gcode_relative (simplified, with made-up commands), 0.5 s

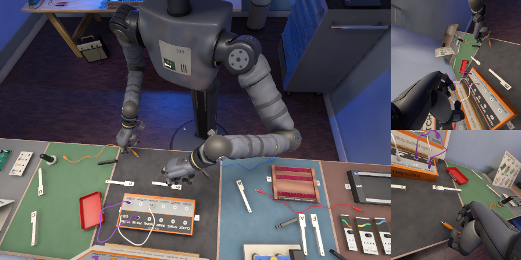R 395 -172 49, 5 15 -99, 95 -31 0, 10, tips 18 29 106, 17 66 108, 7 43 74, -10 40 66, -21 39 60. L 483 170 283, 48 4 -88, -24 97 -9, 15, tips 17 -25 106, 17 -68 108, 6 -43 74, -10 -40 66, -21 -39 59. Base. Camera 572 326 944, -40 -25 -88, -43 90 -6

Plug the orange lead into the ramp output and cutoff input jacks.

T1 G91 G1 X9.1 Y-1.0 Z-33.7 A0.0 B0.0 C-2.5 S10.4
T2 G91 G1 X0.0 Y0.0 Z0.0 A0.0 B0.0 C0.0 S15.5
